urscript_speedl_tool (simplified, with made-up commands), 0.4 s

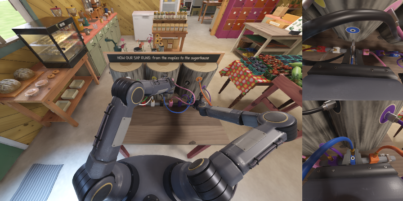R 352 666 577, 0 50 87, 100 0 0, 12. L 102 595 575, 0 86 51, 100 1 -1, 14. Base. Head 0 50. Camera 772, 0 77 64, 100 0 0

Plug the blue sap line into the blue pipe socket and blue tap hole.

right: speedl(in_tool([-0.048, -0.004, 0.025, 0.00, 0.00, 0.00]), a=5)
right: rq_move(255)
left: speedl(in_tool([0.000, 0.000, 0.000, 0.00, 0.00, 0.00]), a=5)
left: rq_move(255)
set_base([0.000, 0.000, 0.000])
set_head([0.00, 0.00])
